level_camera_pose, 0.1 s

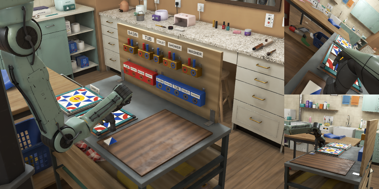R -209 850 1339, -2 100 1, -63 -2 78, 29, tips 22 23 129, 22 90 131, 8 53 89, -13 48 79. Base. Camera 893, -2 45 89, 100 4 0
R448712585498600501437498578029t500500500i500500500m500500500r500500500 B500500500

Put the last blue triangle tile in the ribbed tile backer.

R451714574498600502438497578030
